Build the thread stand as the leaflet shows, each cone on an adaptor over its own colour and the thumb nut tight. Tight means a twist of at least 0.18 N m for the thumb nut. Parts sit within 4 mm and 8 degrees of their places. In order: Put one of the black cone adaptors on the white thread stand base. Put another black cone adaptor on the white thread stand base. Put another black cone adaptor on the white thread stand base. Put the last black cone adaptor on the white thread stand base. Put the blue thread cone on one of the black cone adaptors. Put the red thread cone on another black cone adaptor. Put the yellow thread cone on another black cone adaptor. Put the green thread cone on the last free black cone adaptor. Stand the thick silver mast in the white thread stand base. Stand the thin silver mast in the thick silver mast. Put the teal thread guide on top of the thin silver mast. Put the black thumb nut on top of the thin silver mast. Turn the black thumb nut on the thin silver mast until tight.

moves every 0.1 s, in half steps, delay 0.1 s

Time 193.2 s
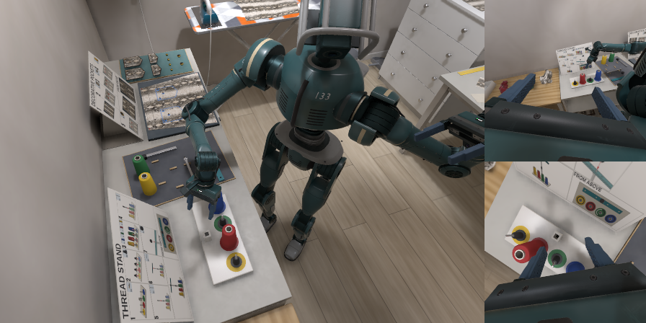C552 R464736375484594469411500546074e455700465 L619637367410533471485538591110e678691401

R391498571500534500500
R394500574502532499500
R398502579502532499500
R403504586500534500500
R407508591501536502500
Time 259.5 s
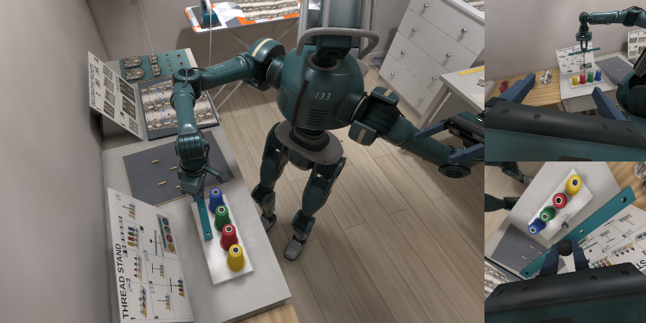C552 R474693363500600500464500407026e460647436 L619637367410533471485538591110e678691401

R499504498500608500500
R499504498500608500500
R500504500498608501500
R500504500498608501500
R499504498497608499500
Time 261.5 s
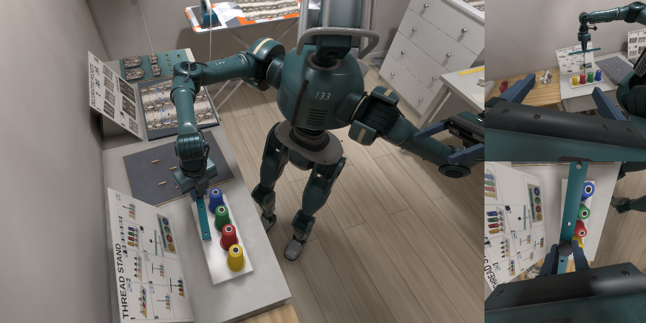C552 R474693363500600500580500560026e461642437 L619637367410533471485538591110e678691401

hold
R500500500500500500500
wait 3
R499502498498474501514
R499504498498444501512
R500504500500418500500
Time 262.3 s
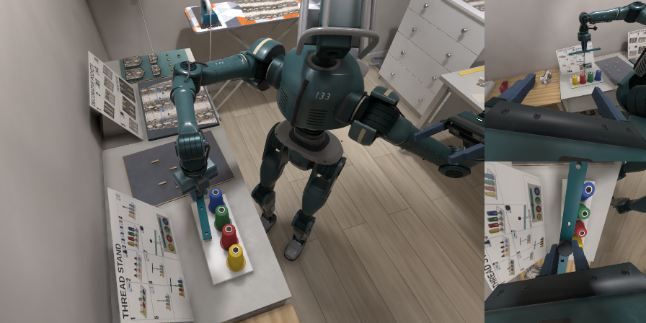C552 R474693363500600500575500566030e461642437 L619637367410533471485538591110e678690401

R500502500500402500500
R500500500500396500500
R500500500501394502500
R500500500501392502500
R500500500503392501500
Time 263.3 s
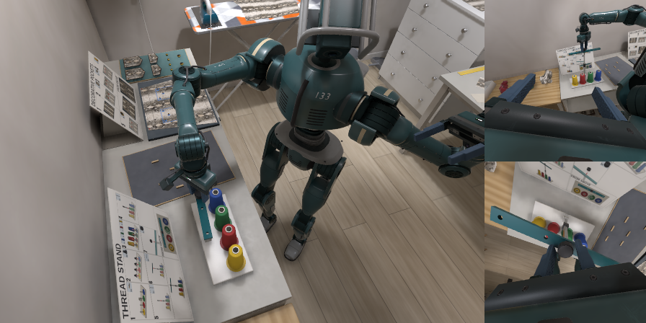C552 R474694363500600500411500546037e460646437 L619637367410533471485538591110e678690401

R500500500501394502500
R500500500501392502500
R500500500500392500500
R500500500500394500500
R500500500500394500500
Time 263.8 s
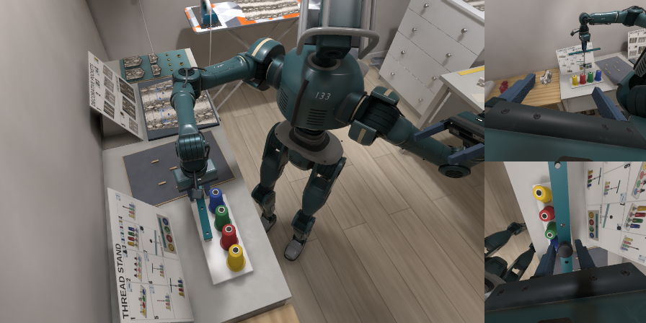C552 R474693363500600500420500439037e460648436 L619637367410533471485538591110e678691401

R500502500500394500500
R500502500501394502500
R500500500501392502500
R500500500503392501500
R500500500502394499500
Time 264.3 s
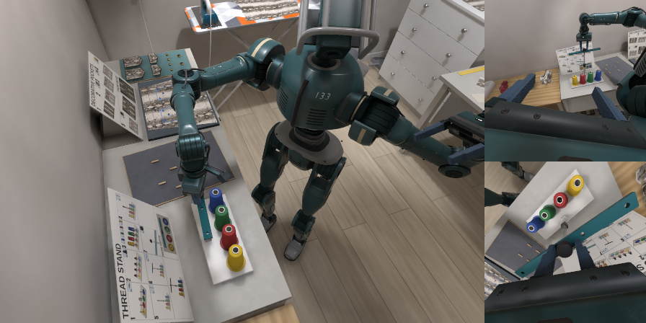C552 R474694363500600499500499400037e460649436 L619637367410533471485538591110e678691401

R500500500500394500500
R498500501500394500500
R500500500501396502500
R500500500501412502500
R500500500500438500463
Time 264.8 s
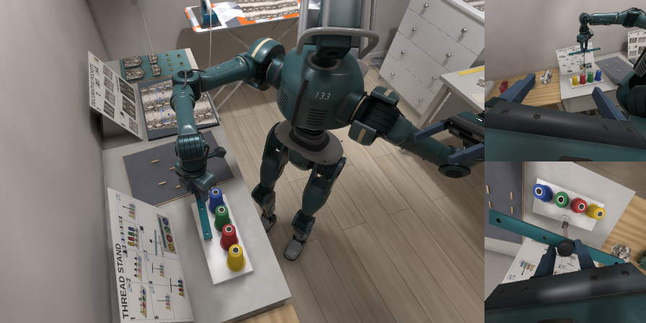C552 R474694363500600499585500448037e460649436 L619637367410533471485538591110e678691401

R500500500500490500500
R500502500500542500500
R500500500500578500500
R500502500500598500500
R500502500499606498500
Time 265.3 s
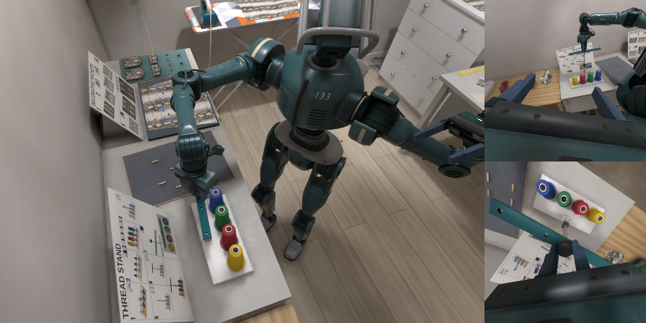C552 R474694363500600500582500442027e460649436 L619637367410533471485538591110e678691401

R500502500499608498500e500494500
R499502498499608498500
R501502497497608499500
R501502497498608501500
R499502498498606501500
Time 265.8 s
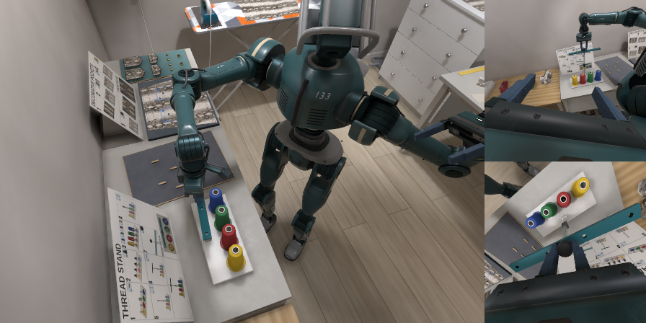C552 R474694363500600500483500402027e460648436 L619637367410533471485538591110e678691401

R499502498497606499500
R499502498497608499500
R500502500498608501500
R500502500498606501500
R499502498498606501500
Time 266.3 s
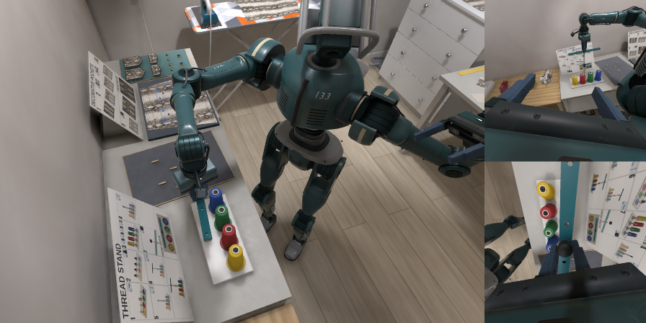C552 R474694363500600500407500464027e460647436 L619637367410533471485538591110e678691401

R499502498500608500500e503490501
R499502498499608498500
R500502500497608499500
R500502500498608501500
R499502498500606500500
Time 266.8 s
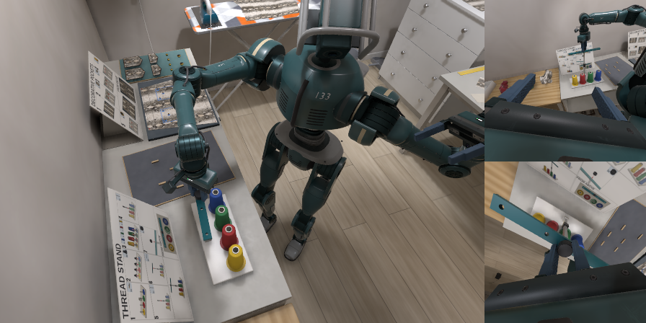C552 R474694363500600500415500553027e460646437 L619637367410533471485538591110e678691401

R499502498499606498500
R500502500497608499500
R500502500497608499500
R499502498497608499500
R499502498500608500500
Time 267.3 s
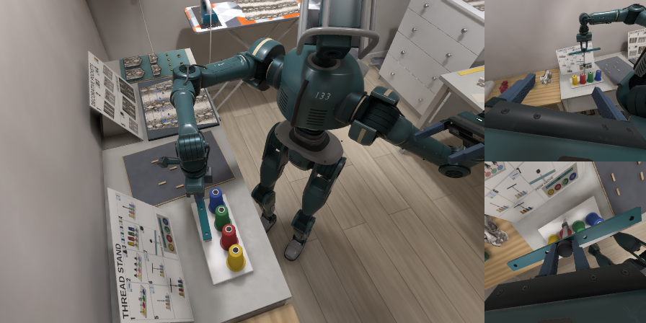C552 R474694363500600500501500600027e460645437 L619637367410533471485538591110e678691401

R499502498500604500500
R500502500498588501500
R500502500498568501500
R498502501500538500500
R499502498500512500500
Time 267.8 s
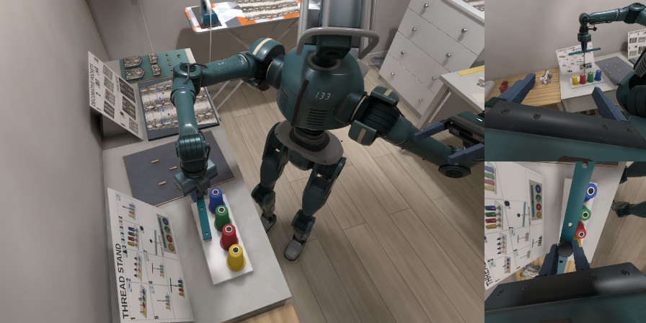C552 R474694363500600500578500562027e461643437 L619637367410533471485538591110e678691401

hold
hold
R500502500500472500514
R500502500500442500511
R498502501500418500500
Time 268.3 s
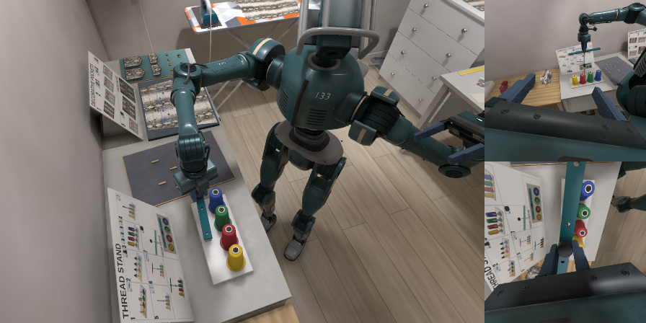C552 R474694363500600500576500565027e461644437 L619637367410533471485538591110e678691401

R500498500500402500500
R500498500500394500500
R500498500500392500500
R500500500500392500500
R500500500500392500500
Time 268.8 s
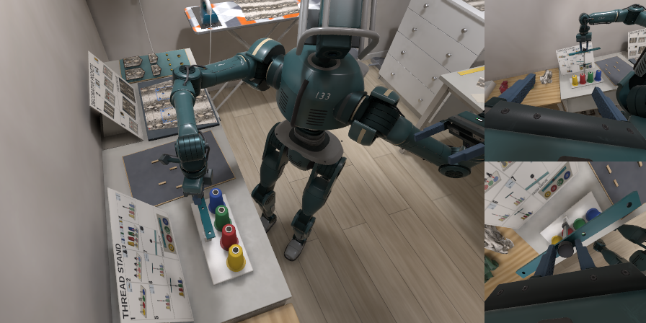C552 R474694363500600500495500600038e460645437 L619637367410533471485538591110e678691401

R500500500501394502500
R500500500501394502500
R500500500500392500500
R500498500500392500500
R500498500500394500500
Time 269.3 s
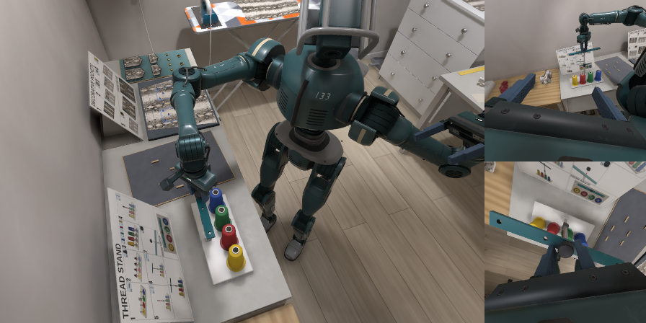C552 R474694363500600500412500547038e460647436 L619637367410533471485538591110e678691401

R500500500500394500500
R500500500500392500500
R500500500501392502500
R500500500501392502500
R500500500500392500500
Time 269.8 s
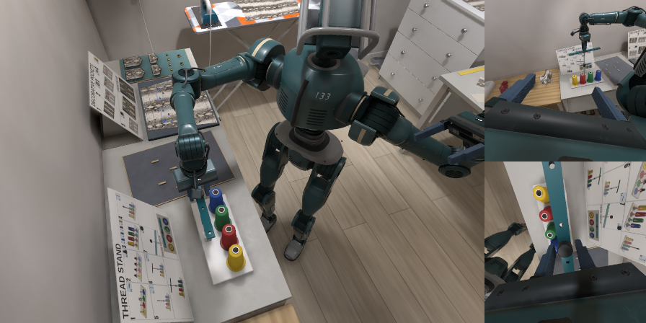C552 R474694363500600500414500448038e460648436 L619637367410533471485538591110e678691401

R500500500500394500500
R500500500501394502500
R499500498501392502500
R499498498502392499500
R500498500502392499500
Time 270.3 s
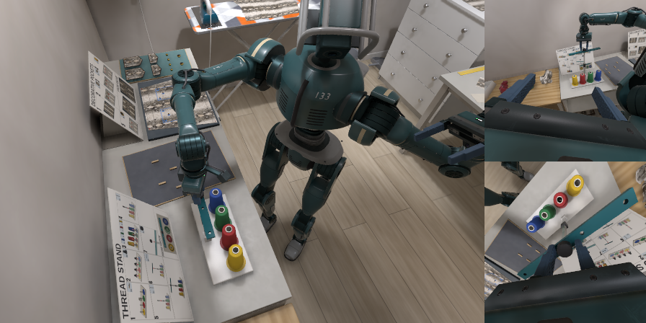C552 R474694363500600499511499401038e460649436 L619637367410533471485538591110e678691401

R501500502501392502500
R500502500501394502500
R500500500500396500500
R500500500500412500500
R500500500501438502463
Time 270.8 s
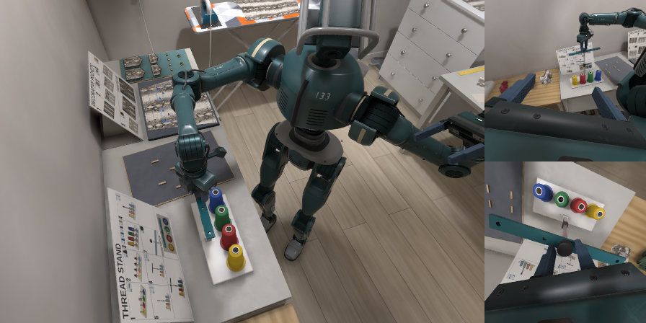C552 R474693363500600499586499448038e460650436 L619637367410533471485538591110e678691401

R500500500500490500500
R500500500500542500500
R500500500500578500500e502490499
R500500500500598500500
R500500500499606498500
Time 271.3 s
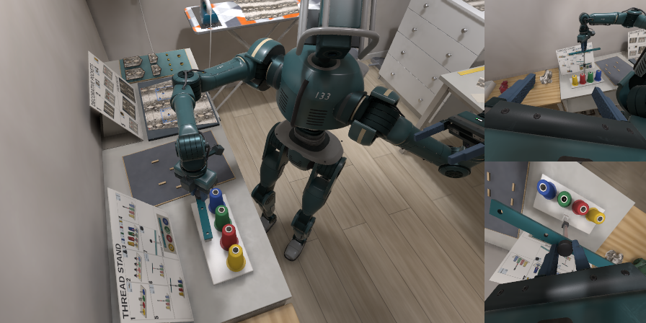C552 R474693363500600500582500443027e460649436 L619637367410533471485538591110e678691401

R500500500499608498500
R500500500497608499500
R502500499497608499500
R501500497497606499500
R501500497497606499500
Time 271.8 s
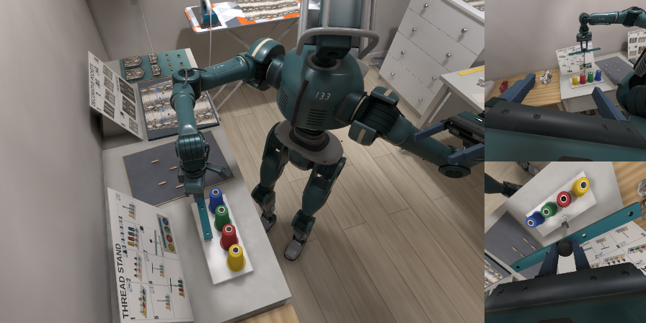C552 R474693363500600500494500400027e460648436 L619637367410533471485538591110e678691401

R499500498497608499500
R499500498498608501500
R499500498498608501500
R500500500498608501500
R500500500498606501500
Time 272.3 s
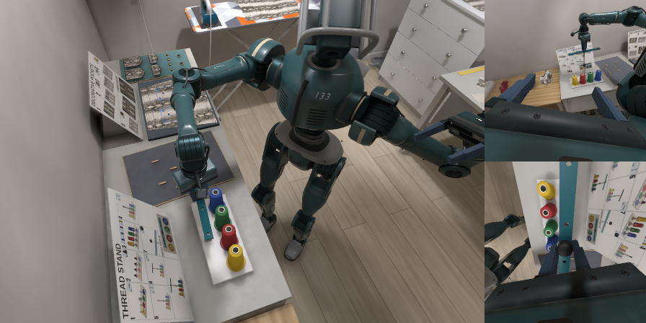C552 R474693363501600500407501463027e460647436 L619637367410533471485538591110e678691401

R500500500498606501500
R499500498498608501500
R497500499500608500500
R500500500500608500500
R500500500498606501500
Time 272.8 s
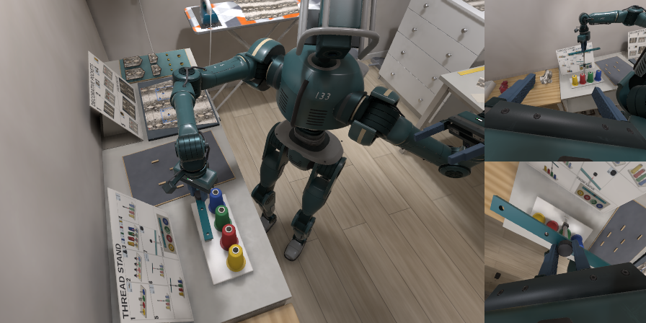C552 R474694363500600500415500552027e460647436 L619637367410533471485538591110e678691401

R500500500497606499500e499488503
R500500500497608499500
R500500500499608498500
R500500500499608498500
R499500498498608501500
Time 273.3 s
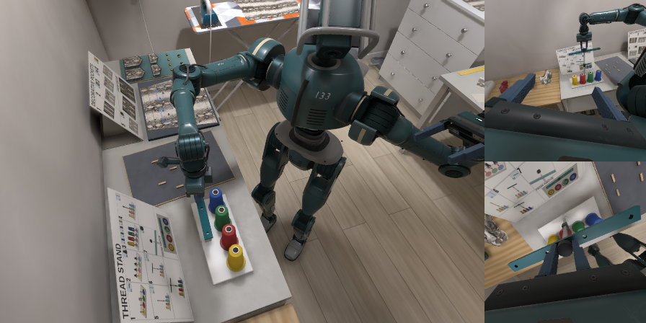C552 R474694363500600500501500600027e460644437 L619637367410533471485538591110e678691401

R501500497498604501500
R499500498498588501500
R500500500497568499500
R500500500498538501500
R500500500498512501500
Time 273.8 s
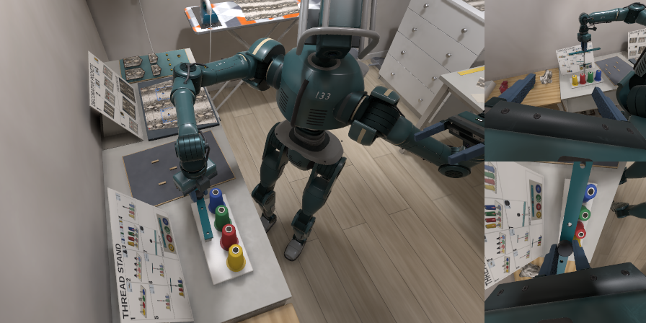C552 R474694363501600500580500561027e461643437 L619637367410533471485538591110e678691401

hold
hold
R499500498500472500514
R499500498500442500510
R500500500501418502500
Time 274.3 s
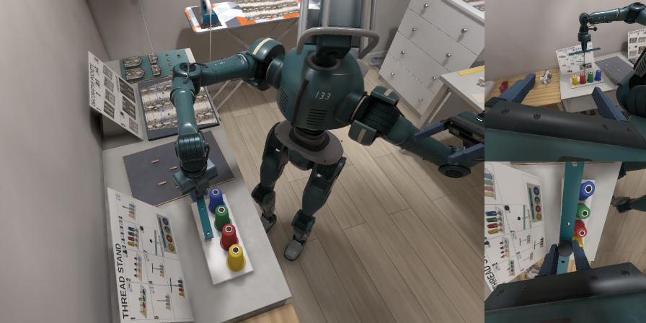C552 R474694363501600500571500570032e461643437 L619637367410533471485538591110e678690401

R500500500501402502500
R500500500500394500500
R500500500500394500500
R500500500500394500500
R500500500500392500500
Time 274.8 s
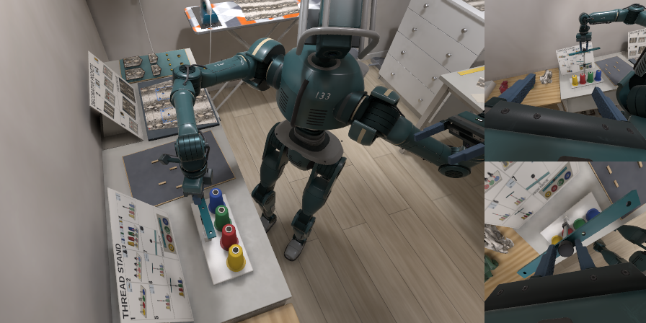C552 R474694363500600500494500600037e460645437 L619637367410533471485538591110e678690401

R500500500500392500500
R500500500501392502500
R500498500501394502500
R500498500500394500500
R500500500500392500500
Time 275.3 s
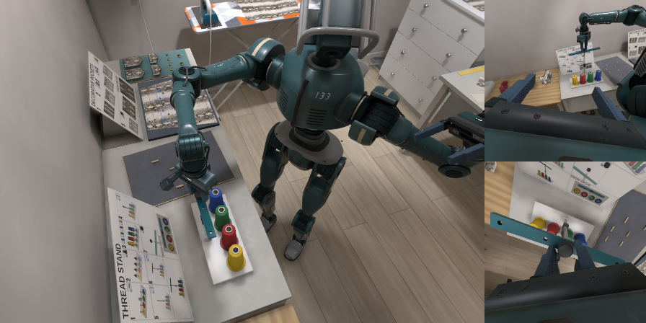C552 R474693363500600500411500546037e460646436 L619637367410533471485538591110e678691401

R500500500500392500500
R500500500501394502500
R500500500501394502500
R500500500500392500500
R500500500502392499500
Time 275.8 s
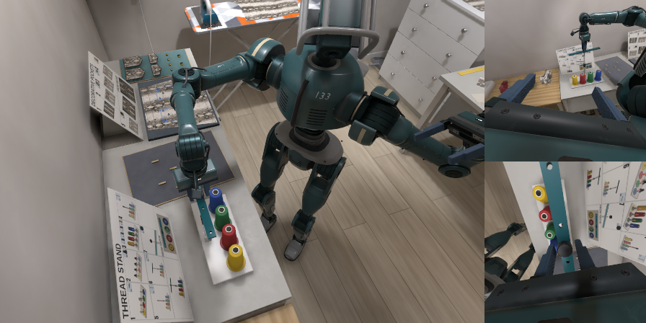C552 R474693363500600500415500448037e460647436 L619637367410533471485538591110e678691401

R500500500503392501500
R500498500500394500500
R500498500500394500500
R498500501501392502500
R500500500501392502500
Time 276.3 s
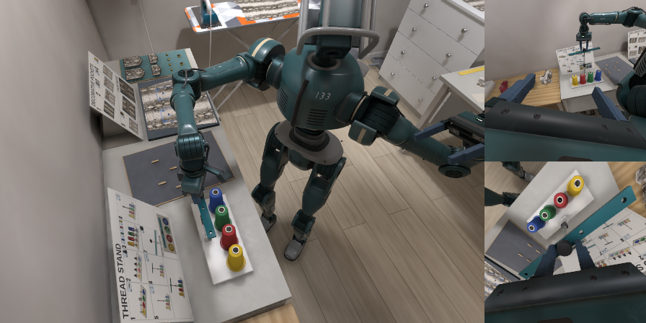C552 R474693363500600500511500401037e460649436 L619637367410533471485538591110e678691401

R500500500500394500500
R500500500502394499500
R500500500503396501500
R502500499500410500500
R500500500500436500463
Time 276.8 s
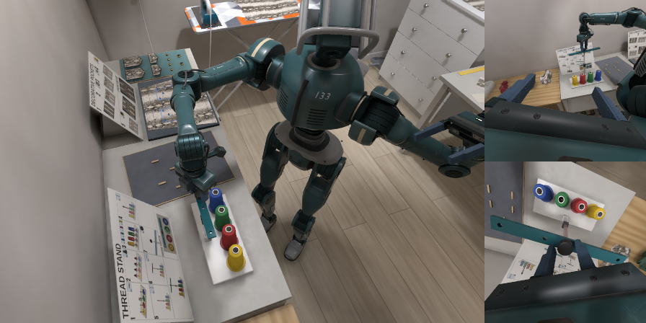C552 R474693363500600500586500448037e460649436 L619637367410533471485538591110e678691401

R500500500500490500500
R500500500500542500500
R500500500500578500500
R500500500500600500500
R500500500500608500500
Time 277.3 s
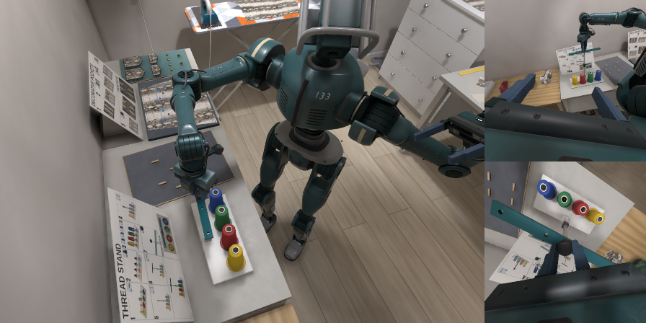C552 R474693363500600500583500444027e460649436 L619637367410533471485538591110e678691401

R500500500497608499500e498490505
R500500500497606499500
R500500500497606499500
R501500497499608498500
R501500497497608499500
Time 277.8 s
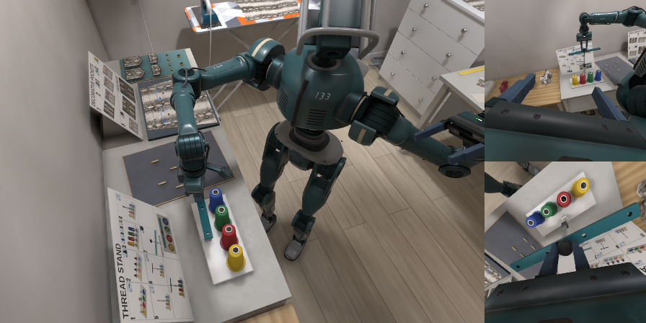C552 R474693363500600500484500401027e460647436 L619637367410533471485538591110e678691401

R500500500498608501500
R500500500498608501500
R499500498498606501500
R499500498498606501500
R499500498498608501500
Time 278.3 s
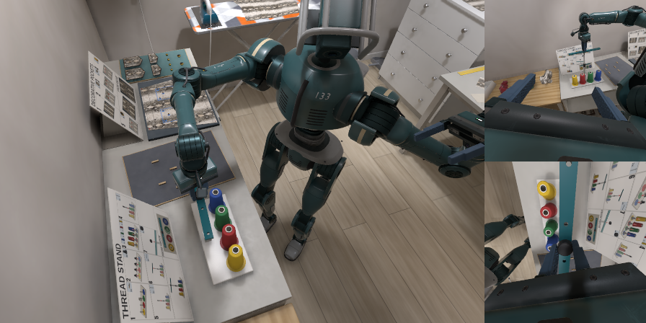C552 R474693363500600500412500453027e460647436 L619637367410533471485538591110e678691401

R500500500498608501500
R500500500498608501500
R500500500498606501500
R500500500499606498500
R500500500499608498500
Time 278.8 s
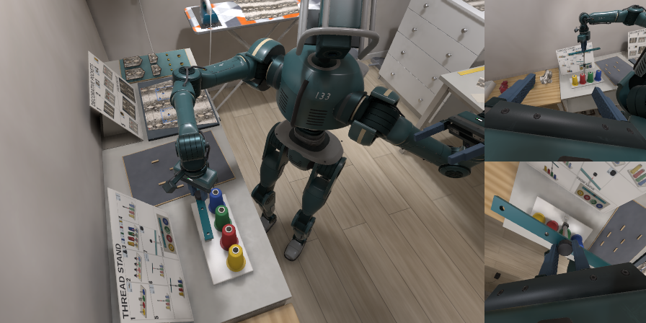C552 R474693363500600500414500552027e460646437 L619637367410533471485538591110e678691401

R500500500500608500500
R499500498500608500500
R499500498497608499500
R500500500497606499500
R500500500497606499500
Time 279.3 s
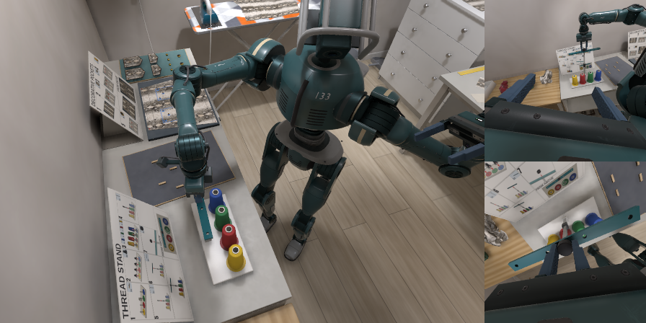C552 R474693363500600500511500599027e460645437 L619637367410533471485538591110e678691401

R500500500498604501500e501488502
R499500498500590500500
R499500498499568498500
R500500500498538501500
hold
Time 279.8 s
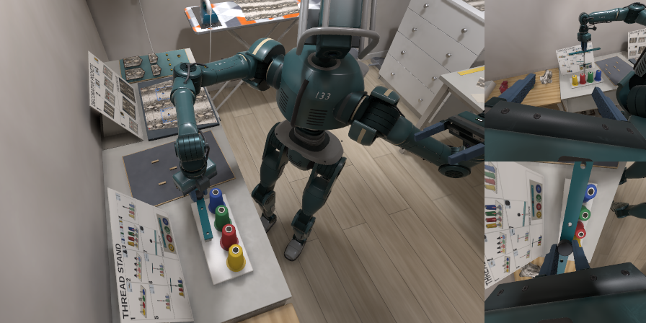C552 R474693363501600500577499564026e461643437 L619637367410533471485538591110e678691401

hold
R499500498500500500500
hold
hold
R500500500498472501515
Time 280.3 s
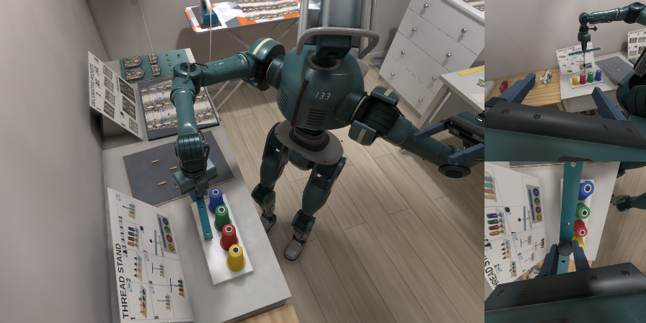C552 R474693363500600500581500559026e461643437 L619637367410533471485538591110e678691401

R500500500498442501511
R500500500500420500500
R500500500502404499500
R500500500501396502500
R500500500501392502500
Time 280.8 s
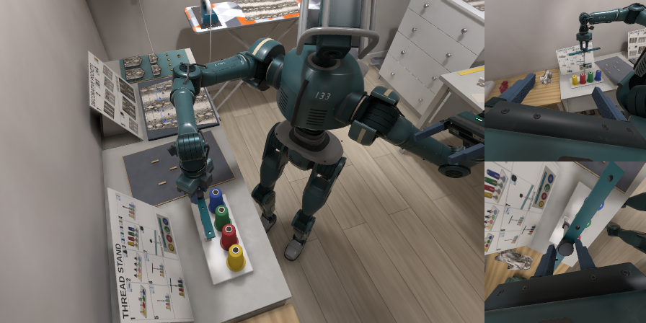C552 R474693363501600500535500594037e460644437 L619637367410533471485538591110e678691401

R500500500500392500500
R500500500500394500500
R500500500500394500500
R500500500501394502500
R500500500501394502500
